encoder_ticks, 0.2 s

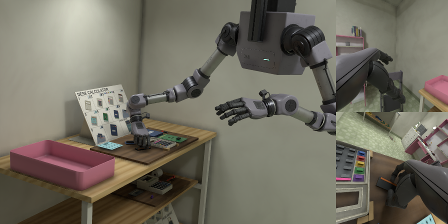R joints 12 31 64 67 -87 -105, 390 -423 798, 0 0 -100, 5 100 0, 12, tips 16 26 108, 22 63 109, 5 44 73, -11 40 65, -27 38 58. L joints -25 20 138 14 -30 44, 436 250 1125, 61 -53 -59, -79 -33 -52, 96, tips 15 12 123, 26 -105 124, 5 -106 125, -16 -106 122, -40 -102 103. Torso joints 574. Base. Camera 1343 1330 1433, -52 -83 -21, -86 51 7
2183,2396,2775,2809,1053,856,12,16,26,108,22,63,109,5,44,73,-11,40,65,-27,38,58,1762,2276,3617,2202,1711,2553,96,15,12,123,26,-105,124,5,-106,125,-16,-106,122,-40,-102,103,574,0,0,2048

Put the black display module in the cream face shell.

2179,2400,2786,2813,1051,863,0,16,36,106,21,54,106,5,44,70,-11,40,63,-27,38,56,1762,2276,3618,2202,1711,2553,96,15,12,123,26,-105,124,5,-106,125,-16,-106,122,-40,-102,103,574,0,0,2048
